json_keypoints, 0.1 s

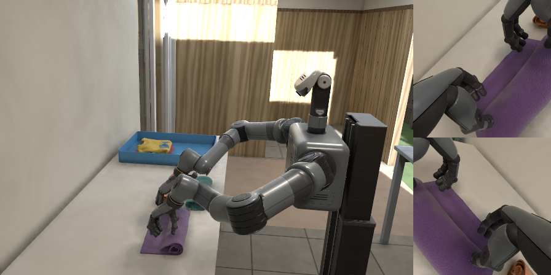R 588 -57 870, -12 -1 -99, 93 35 -11, 39, tips 16 19 123, 26 74 125, 6 74 125, -15 75 121. L 571 113 868, -12 -1 -99, -97 19 12, 39, tips 16 -19 123, 26 -75 124, 6 -74 124, -15 -75 121. Base. Camera 312 1264 1605, 10 -95 -30, -99 -11 3
{"right": {"points": [601.9, -55.5, 989.0, 560.6, -66.8, 873.1, 615.2, -46.4, 866.5], "thumb": [16.5, 19.2, 123.5], "index": [26.0, 74.4, 124.6], "middle": [5.6, 74.5, 124.9], "ring": [-15.1, 74.6, 120.8]}, "left": {"points": [585.6, 113.7, 986.7, 541.9, 118.1, 871.2, 599.3, 106.9, 864.1], "thumb": [16.5, -19.2, 123.4], "index": [26.1, -74.6, 124.2], "middle": [5.6, -74.5, 124.3], "ring": [-15.1, -74.8, 121.2]}, "base": [0.0, 0.0, 0.000]}

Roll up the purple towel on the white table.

{"right": {"points": [575.4, -57.9, 993.8, 542.3, -69.8, 874.3, 604.7, -46.3, 873.3], "thumb": [16.5, 16.1, 123.5], "index": [26.0, 77.4, 124.6], "middle": [5.6, 77.5, 124.9], "ring": [-15.0, 77.7, 120.8]}, "left": {"points": [557.5, 112.6, 991.2, 521.5, 119.3, 872.1, 587.7, 106.9, 870.4], "thumb": [16.5, -15.7, 123.4], "index": [26.0, -78.1, 124.2], "middle": [5.6, -78.0, 124.3], "ring": [-15.0, -78.1, 121.2]}, "base": [0.1, 0.0, 0.000]}
